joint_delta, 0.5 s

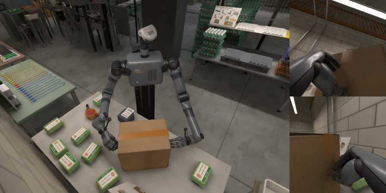R joints -10 26 6 112 71 -43 -1, 548 -270 177, 31 67 -67, 93 -8 35, 5, tips 17 36 124, 24 58 125, 6 57 125, -14 58 121. L joints 26 17 0 42 142 -87 -73, 570 109 177, -2 -100 1, -59 1 -81, 52, tips 17 -13 124, 27 -81 125, 6 -81 124, -16 -82 121. Torso joints 746. Base. Camera 1116 -108 1154, -73 6 -68, 12 99 -4

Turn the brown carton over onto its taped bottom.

R498493489508480505513501t501500500i500500500m500500500r500500500 L494494496515496513500501t500500500i500500500m500500500r500500500 B500500500
